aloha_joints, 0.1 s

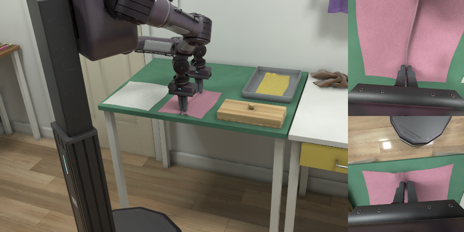R joints 61 -8 -110 53 -60 -15 121, 406 74 15, 0 0 -100, -53 85 0, 7. L joints 28 0 -7 48 -14 -75 52, 568 170 13, 0 0 -100, -53 85 0, 4. Torso joints 850. Base. Camera -467 -1240 862, 46 74 -49, 82 -56 -7
[0.487, -0.002, -0.130, 0.832, -0.241, -1.308, 0.913, 0.03, 1.056, -0.145, -1.927, 0.933, -1.049, -0.258, 2.115, 0.06, 0.850, 0.000, 0.000, 0.000]

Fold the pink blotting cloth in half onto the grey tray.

[0.490, -0.003, -0.130, 0.823, -0.241, -1.304, 0.912, 0.06, 1.049, -0.148, -1.931, 0.920, -1.042, -0.250, 2.107, 0.04, 0.849, 0.000, 0.000, 0.000]
